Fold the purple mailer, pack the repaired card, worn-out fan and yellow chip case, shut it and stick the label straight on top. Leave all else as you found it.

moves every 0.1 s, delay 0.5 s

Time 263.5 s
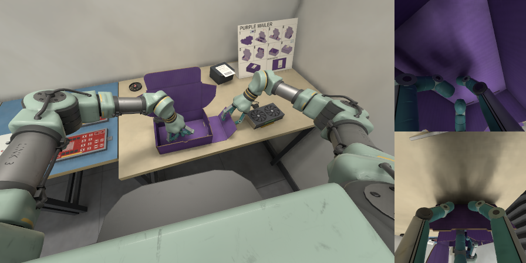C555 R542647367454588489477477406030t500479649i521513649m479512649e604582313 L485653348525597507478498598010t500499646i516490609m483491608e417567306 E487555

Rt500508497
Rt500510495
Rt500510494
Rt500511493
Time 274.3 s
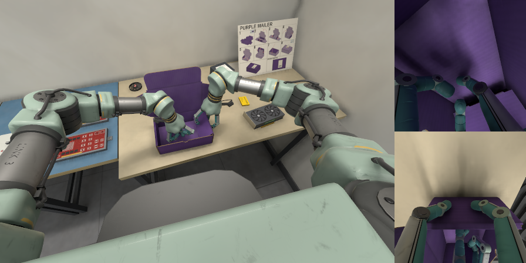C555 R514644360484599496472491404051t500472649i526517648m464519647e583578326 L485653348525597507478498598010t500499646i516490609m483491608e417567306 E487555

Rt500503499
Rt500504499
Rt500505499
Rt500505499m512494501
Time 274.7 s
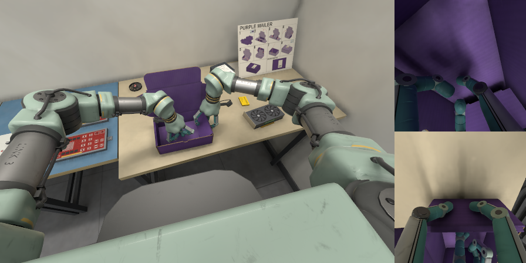C555 R514645361490600497472495404045t500475647i523515647m465519647e580577328 L485653348525597507478498598010t500500646i516490609m483491608e417567306 E487555

Rm508496503
Rt500504498
Rt500503498i496501499m503498501
Rt500502498
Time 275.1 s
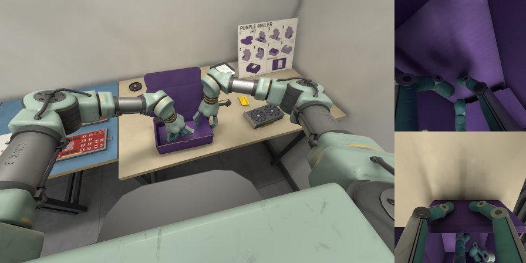C555 R514646361494600498472497404044t500477647i523515647m465519647e579576328 L485653348525597507478498598010t500499646i516490609m483491608e417567306 E487555

Rt500501499
Ri497501500m501499500
hold
hold
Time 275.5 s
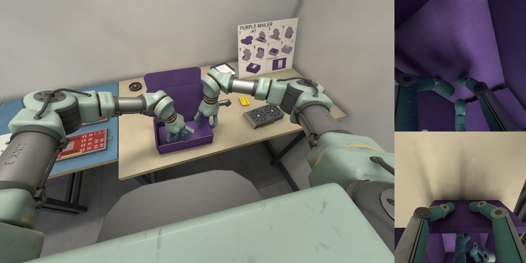C555 R514646361494600499471497404039t500478647i523516647m471516650e579576328 L485653348525597507478498598010t500499646i516490609m483491608e417567306 E487555

Lt500512506
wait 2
Rt500500501m512494497
Rt500500502m513494499
Rt500500502m511494499
Ri496502499m506497500
Rt500501500m503499500
Rt500502498
Rt500503497m502499500
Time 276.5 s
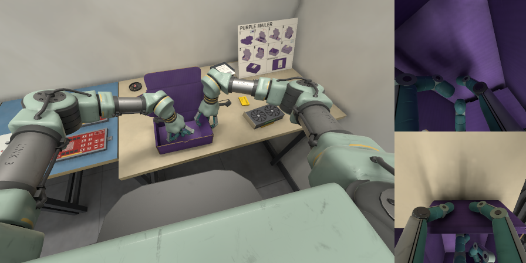C555 R514646361494600498472497404039t500477646i522516647m472515650e579576328 L485653348525597507478498598010t500499646i516490609m483491608e417567306 E487555

hold
hold
hold
R497504498501500497500
R497507498501500493500
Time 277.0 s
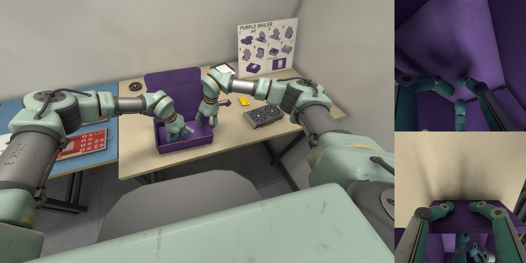C555 R514646361494600498472497404035t500477647i522516647m478513650e579576328 L485653348525597507478498598010t500499646i516490609m483491608e417567306 E487555

hold
R497504499501500496500
hold
hold
hold
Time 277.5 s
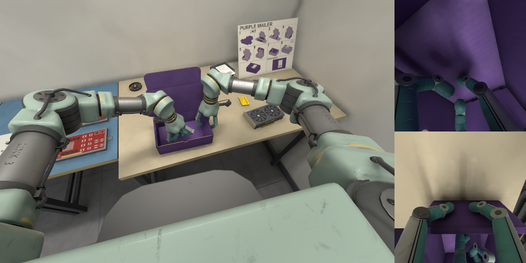C555 R514646361494600498472497404034t500477646i522516647m478512651e578576328 L485653348525597507478498598010t500499646i516490609m483491608e417567306 E487555

Rt500498502m515492496
Rt500497503m516491495
Rt500497503m513492495
Ri495503499m510495496
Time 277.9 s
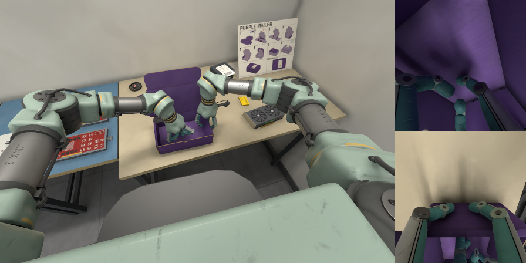C555 R514647361500600500472500404033t500478645i521516647m478512651e576576329 L485653348525597507478498598010t500500646i516490609m483491608e417567306 E487555

Rt500501500m508496496
R499500499t500503498
Rt500505496
hold
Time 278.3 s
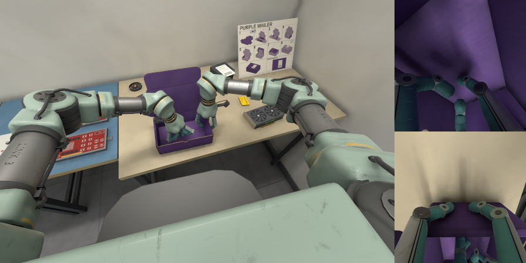C555 R514648361500600500472500404031t500477647i522515647m482510650e575576329 L485653348525597507478498598010t500500646i516490609m483491608e417567306 E487555

hold
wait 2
L501484495501503499500e497488501
L504461492505508497500
L512440488513519494500t500510504
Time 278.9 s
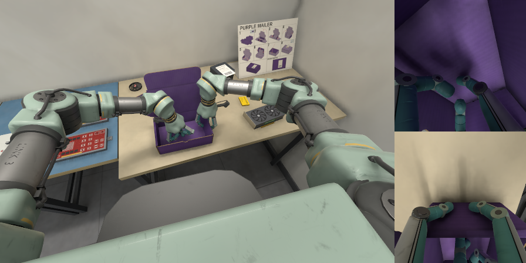C555 R514648360500600500472500404031t500476646i522515647m483510650e575576329 L485653348525597507478498598010t500499646i516490609m483491608e417567306 E487555

L519433482520529491500t500495497
L527437478527537490500t500490495
L534445479532541489500t500490496
L546463487535541491500
L557483496537539492500t500498499
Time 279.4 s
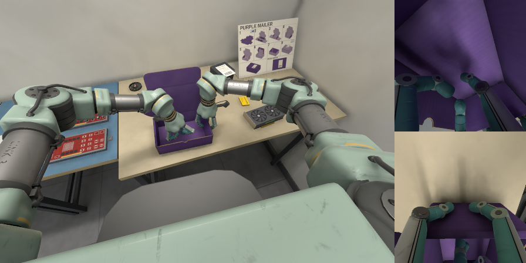C555 R514648360500600499472499404030t500477646i521516647m483510650e576576328 L486647346527596509483496598016t500510652i516490609m483491608e416564306 E487555

L561508502534533494500
L556523504528526496500e531541509
L537522503518516497500e525532506
L519513501
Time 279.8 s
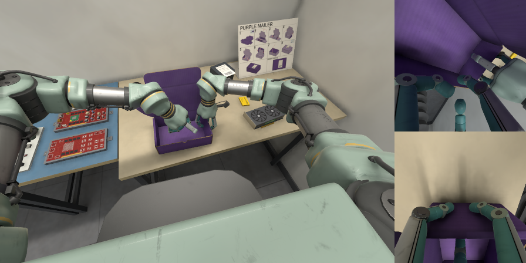C555 R514648360500600499472499404030t500477646i521516647m483510650e576576329 L495627341544587522521466591010t500501647i516490609m483491608e408553303 E487555

hold
hold
hold
hold
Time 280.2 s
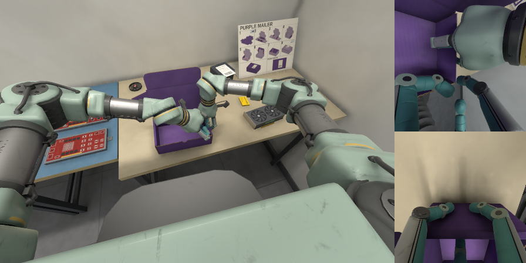C555 R514648360500600499472499404030t500478645i521517647m483510650e576576328 L515628341560573533547435560009t500500647i516490609m483491608e414560305 E487555

hold
L499499499
Rt500499502
Rt500498503
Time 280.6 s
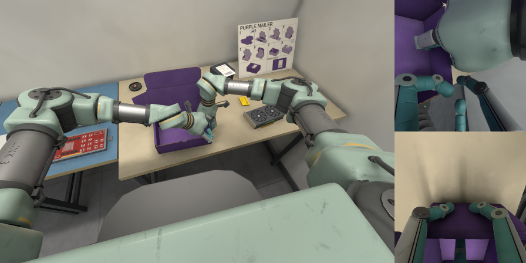C555 R514648360500600500472500404030t500478645i521517647m483510650e576576328 L518630342562571534548432554009t500500647i516490609m483491608e417565306 E487555

Rt500498503 L499499499
Rt500499502
hold
Rt500502498
L499499498
L497501498500501500500
L494503497500502500500
L494506497
L496508498
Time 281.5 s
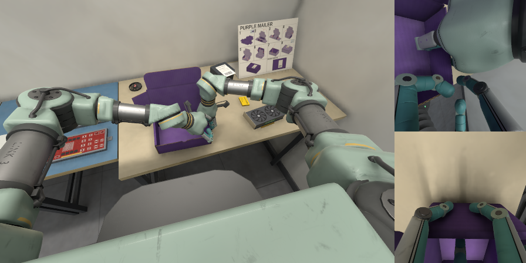C555 R514648360500600500472500404031t500476648i521517647m483510650e576576328 L518630342562571534548432555009t500500647i516490609m483491608e417565306 E487555

R499500499 L498511498
L497512498
R500501499 L496512497
R500502499 L494513497
Lt500497499
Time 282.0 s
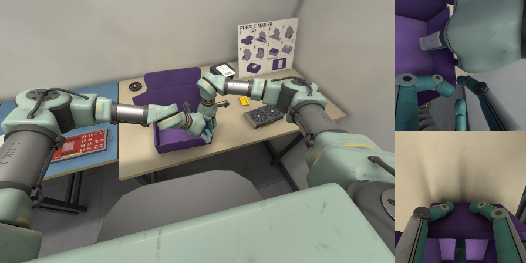C555 R514648360500600500472500404031t500476647i521517647m483510650e576576328 L516632342563571533549432554009t500500647i516490609m483491608e416565305 E487555

hold
hold
L498511500t500493497
Lt500492497
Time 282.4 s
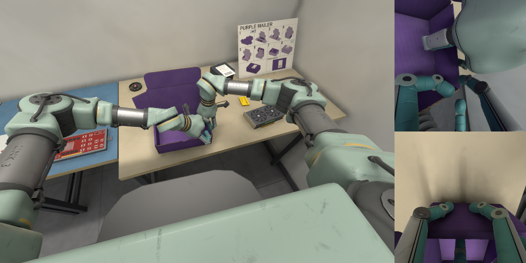C555 R514648360500600500472500404031t500476647i521517646m483510650e576577329 L515634342563570533549431553011t500503648i516490609m483491608e415568305 E487555

hold
Lt500491496
L497512500t500489495
R500503499 L496515499t500488495
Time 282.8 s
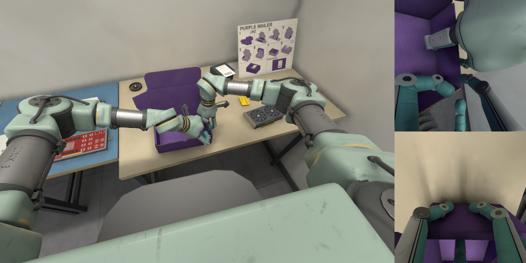C555 R514648361500600500472500404030t500476647i521516646m484509649e575577330 L515635342564569533549430552013t500506649i516490609m483491608e414569305 E487555

L495517499t500488494
Lt500487493
Lt500485492
hold
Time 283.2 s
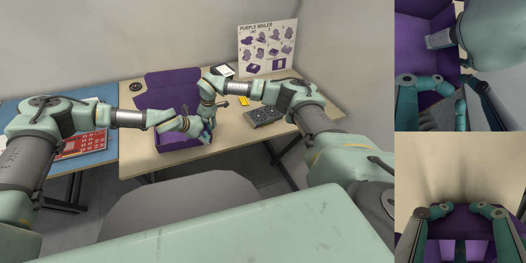C555 R514649361500600500472500404030t500477647i521516646m484509649e575577330 L515635342564569533549430552013t500506649i516490609m483491608e414569305 E487555

hold
Lt500483491
R499501500t500501499m513493493 Lt500482491
Rt500502499m516491491 Lt500481490
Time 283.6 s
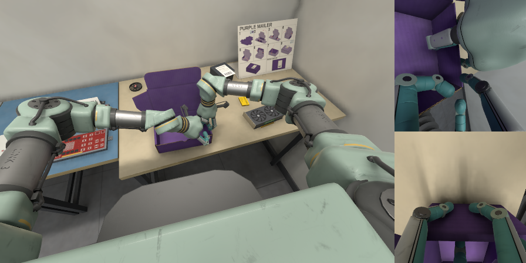C555 R514649361500600500472500404028t500477647i521516646m485508648e575577330 L514635342565568533548429552014t500507650i516490609m483491608e413570305 E487555

Lt500480489
Rt500502499i495502499m512493493 Lt500479489
Lt500479488
Rm510495494 Lt500478487
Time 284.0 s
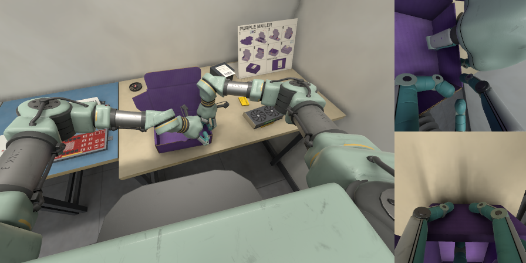C555 R514649361500600500472500404027t500477647i520516646m486508648e575577330 L514635342565568533548429551014t500507650i516490609m483491608e413570305 E487555

Rt500502500 Lt500477486
Lt500476485
Lt500476485
Lt500475484
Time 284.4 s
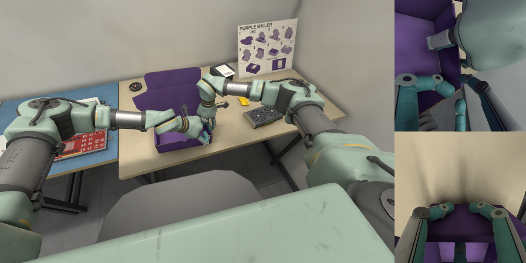C555 R514649361500600500472500404023t500477646i521516646m491505646e575577330 L514635342565568534548429551013t500505649i516490609m483491608e413570305 E487555

L495517498
Lt500475483
Lt500475483
Lt500474482
hold
Lt500473481
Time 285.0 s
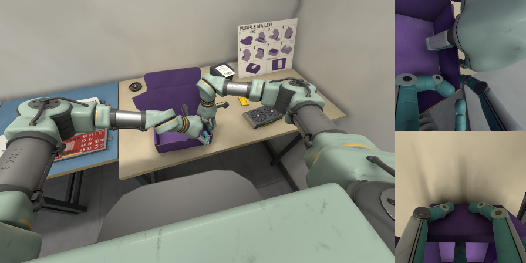C555 R514649361500600500472500404023t500478646i520516646m491505646e575577330 L515635343565568534548429551012t500504649i516490609m483491608e413570304 E487555

hold
Lt500473480
Lt500473480
Lt500473480
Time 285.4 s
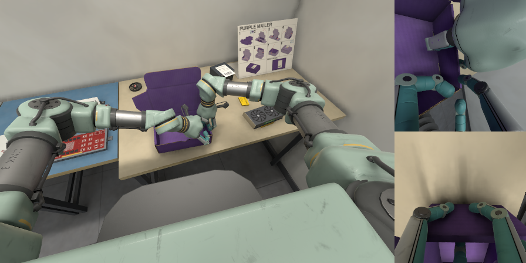C555 R514649361500600500472500404023t500478646i520516646m491505646e575577330 L515635343565568534548429551011t500503648i516490609m483491608e413570304 E487555

Lt500473480
Lt500473480
hold
hold
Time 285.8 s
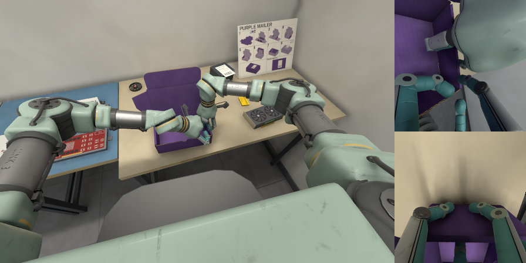C555 R514649361500600500472500404023t500478646i520516646m491505646e575577329 L515635343565568534548428551011t500502648i516490609m483491608e413570304 E487555

Lt500473480
hold
hold
hold
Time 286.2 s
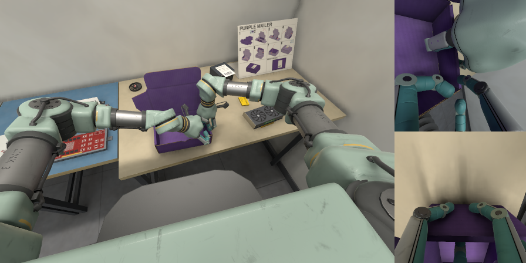C555 R514650361500600500472500404023t500478646i520516646m491505646e575577329 L515635343565568534548429551010t500501647i516490609m483491608e413570304 E487555

R499501499 L492519496t500473479
R499503499 L491521496
R499505499 L491522496
R499506500 L491523496t500473479
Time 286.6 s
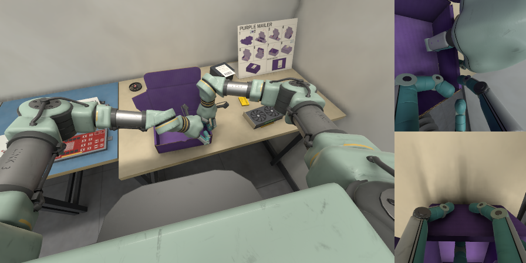C555 R514650361500600500472500404023t500478646i520516646m491505646e575577329 L515635343565568534548429551010t500501647i516490609m483491608e413570304 E487555

R499507500 L491524496t500473479
R500508500
Rt500499500
R500507499t500498501 Lt500472479
hold
Rt500498501
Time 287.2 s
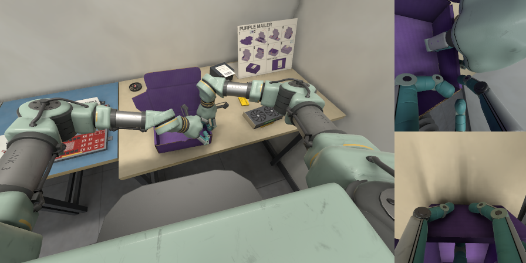C555 R513650361500600500472500404023t500478646i520516646m491505646e574578330 L514635343566567534548428550011t500502648i516490609m483491608e412571304 E487555

Rt500499500
R500505500t500501500m508496496
Rt500491500i503502500m492504499 Lt500472480
Rt500486500i504503500
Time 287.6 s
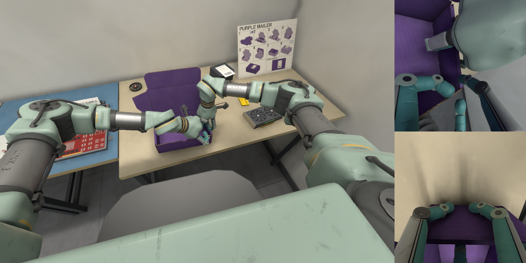C555 R514651362500600500472500404023t500477646i521516646m491505645e574578330 L514635343566567534548428550012t500503648i516490609m483491608e412572305 E487555

Rt500484499i505503500m492505499
Rt500496500i503502500m492505499 Lt500473480
Rt500506500i500499500m491506501
Rt500509500i499497500m493504502
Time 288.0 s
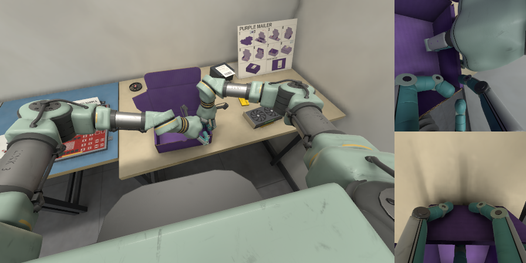C555 R513651361500600500472500404024t500476647i521515646m492505645e574579330 L514635343566567534548428550011t500503648i516490609m483491608e412572305 E487555

Rt500507500m496502503 Lt500473481
hold
Rt500502500i500499501
hold
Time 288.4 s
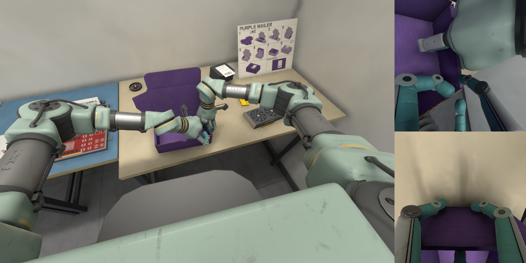C555 R514652361500600500472500404043t500462647i525518646m482510643e574579329 L514635343566567534548428550011t500503648i516490609m483491608e412571304 E487555

hold
Ri500499500
Lt500473481
hold
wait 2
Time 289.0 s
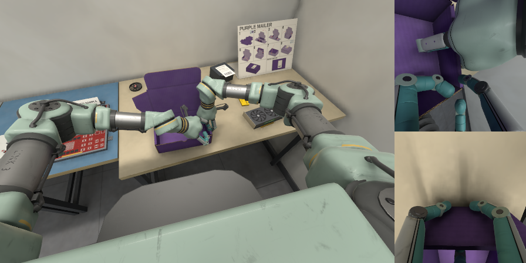C555 R514652361500600500472500404040t500471647i525514647m477513646e574579329 L514635343566567534548428550012t500504648i516490609m483491608e412572304 E487555

Lt500473482
R500500501
hold
hold
Lt500473481
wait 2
L496518499
L499514499e510497505
L501511500e511495506
L503508500t500473481e511494506
L504505499e509494505
L504502497t500478483e509494505
L502500496t500481485e507494504
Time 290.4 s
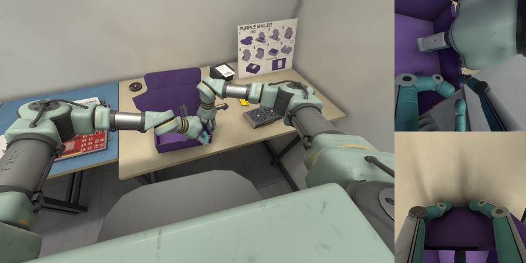C555 R514652361500600500472500404040t500471647i525514647m477513646e574579329 L514635343566567534548428550012t500504649i516490609m483491608e412571304 E487555

L501497495t500483486e504493503
L501486498t500507506e502488503
L500485497t500515512
L499489497t500516513
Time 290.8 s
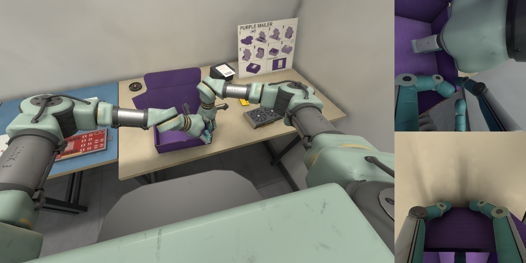C555 R514653361500600500472500404040t500471647i525514647m477513646e574579328 L516634343564569534548430552013t500495644i516490609m483491608e415569305 E487555

Lt500513509
Lt500509505
Lt500506503
hold
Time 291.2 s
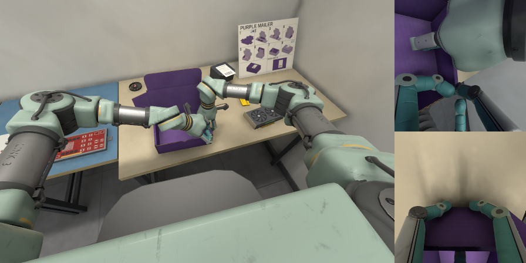C555 R514652360500600500472500404040t500471647i525514647m477513646e575579328 L517633342563571533549432554022t500482634i516490609m483491608e416567305 E487555

hold
R500475499 L490484496499499501500
R500452498 L478471492496498502500
R503432496500499500500 L466463488491493506500e479451496
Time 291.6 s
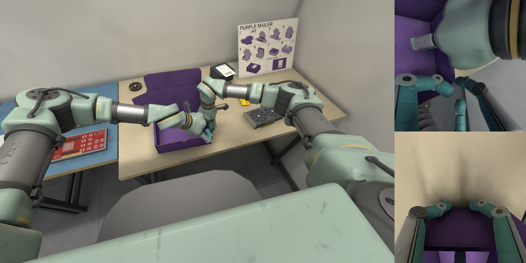C555 R514653360500600500472500404040t500471647i525514647m477513646e575579328 L517631342563571533549432554011t500498646i516490609m483491608e416565305 E487555

R508431490500497499500e506473506 L458468483484489510500e484443495
R521440480500492499500e527466499 L454475480480485514500e491442496
R534451470500487500500 L452480479477482516500
R546462462500482500500 L452483479477480518500
R550469457499480500500 L452484479478478519500
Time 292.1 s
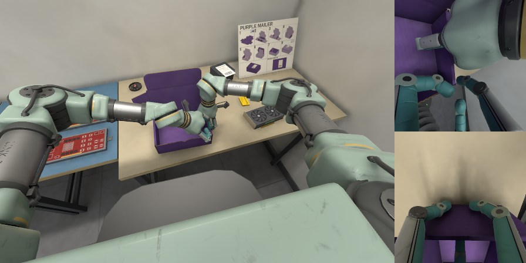C555 R514647360500600500472500404040t500471647i525514647m477513646e576575328 L514627341562572532549433555009t500500647i516490609m483491608e414561305 E487555

R552473456499479500500 L452484478479477521500
R551474456499480500500 L451484478480477521500
R551474456500480500500 L451484478482477522500
R548475457500481500500 L454485480485478522500
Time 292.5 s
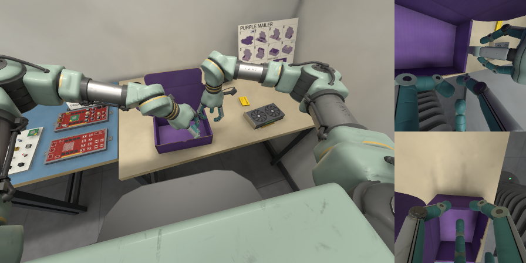C555 R520626355501600500479501402040t500471647i525514647m477513646e585564329 L499619336547585525547452574009t500500647i516490609m483491608e409543303 E487555

R534482469500486499500 L467489486490484516500
R518490482499492499500 L482493492494491509500
hold
L497499499499499501500
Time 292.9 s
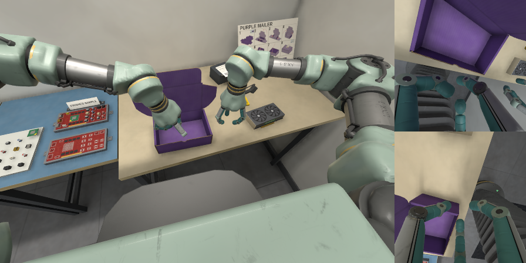C555 R536617341500600500502500400040t500471647i525514647m477513646e603556320 L482614329522597512533481593009t500500647i516490609m483491608e408529301 E487555

hold
hold
L500499498
R500498498
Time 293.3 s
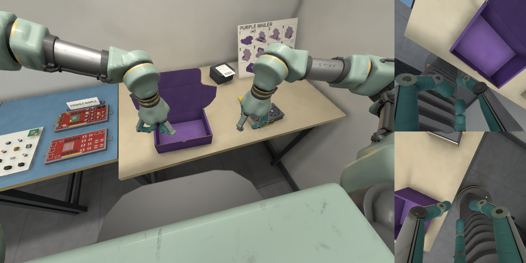C555 R549610331500600501520501402040t500471647i525514647m477513646e616552311 L469610324501600501515499599009t500500647i516490609m483491608e409521300 E487555

R500497497 L500499498
L500500498
hold
hold
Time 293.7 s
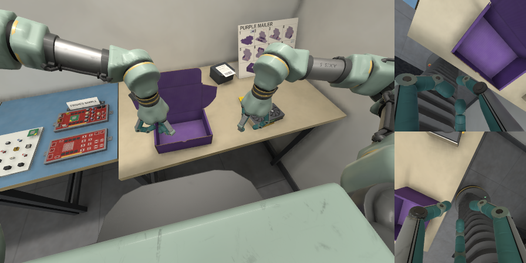C555 R549610330501600500520500402040t500471647i525514647m477513646e616551310 L469610324500600500514500599009t500500647i516490609m483491608e410521299 E487555

hold
Rt500495500i505503500m495503501
Rt500478501i515508502m486509502
Rt500473502i518511503m482511503
